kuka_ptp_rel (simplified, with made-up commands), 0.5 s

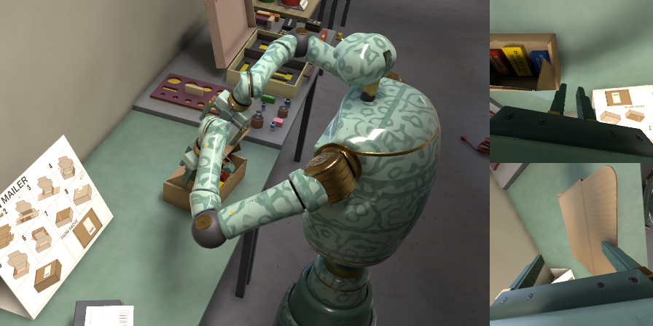R joints 103 17 -96 108 102 -104 35, 481 -19 1053, 43 -1 -90, -90 0 -43, 110. L joints 58 35 -55 118 94 -130 95, 477 157 981, 34 -2 -94, 23 97 7, 20. Torso joints 350. Base. Camera -161 1378 2115, 29 -74 -61, -89 -43 11

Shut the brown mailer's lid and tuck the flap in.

R: PTP_REL {A1 -9.15, A2 -0.39, A3 -3.48, A4 -0.33, A5 -2.63, A6 4.38, A7 -0.68}
R: GRIP(110.0)
L: PTP_REL {A1 -0.01, A2 -7.76, A3 2.94, A4 -17.44, A5 7.76, A6 -5.57, A7 -34.88}
L: GRIP(59.9)
